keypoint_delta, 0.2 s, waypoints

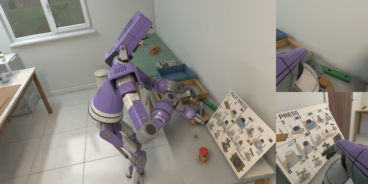R 266 856 986, 56 77 31, 49 0 -87, 96, tips 15 -12 123, 24 105 124, 6 106 125, -10 40 66. L 306 857 1182, 57 74 -34, -51 0 -86, 24, tips 15 -20 124, 15 -74 126, 6 -43 74, -10 -40 66. Base. Camera 998, -7 54 84, 99 12 0

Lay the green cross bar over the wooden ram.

R501498501515500473484500528t500522501i500478501m500483500r500500499 L459432503497501496501501504t500502500i500498499m500500500r500500500 B499501500
